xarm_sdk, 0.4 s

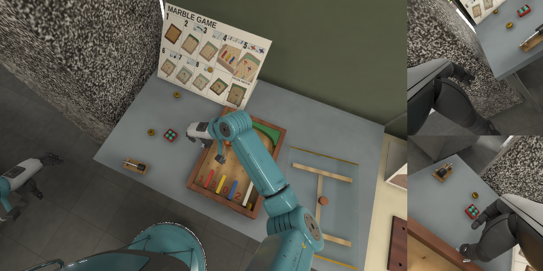R 455 -241 111, -3 -5 -100, 53 84 -6, 20, tips 15 22 124, 15 72 125, 6 44 72. L 371 241 127, 0 0 -100, -95 32 0, 96, tips 15 12 123, 21 -106 124, 4 -106 125. Base. Camera 183 -222 808, 39 -5 -92, -9 -100 1
right.set_servo_cartesian([454.7, -241.3, 111.4, -176.8, 0.2, 147.8])
right.set_gripper_position(180)
right.move_thumb(15.1, 22.4, 124.4)
right.move_index(15.3, 71.8, 125.4)
right.move_middle(6.2, 43.6, 72.2)
left.set_servo_cartesian([371.1, 240.8, 127.1, 180.0, -0.1, -108.7])
left.set_gripper_position(850)
left.move_thumb(15.2, 12.0, 123.1)
left.move_index(21.2, -105.6, 124.2)
left.move_middle(4.1, -106.2, 125.3)
base.move(0.0, 0.0, 0.0)

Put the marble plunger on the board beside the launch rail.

right.set_servo_cartesian([439.8, -164.2, 111.3, -174.2, 0.0, 178.3])
right.move_thumb(15.3, 22.5, 124.4)
right.move_index(14.8, 72.2, 125.1)
right.move_middle(6.2, 43.7, 73.5)
left.set_servo_cartesian([371.3, 240.9, 127.3, 180.0, -0.1, -108.7])
base.move(0.3, 0.0, 0.0)
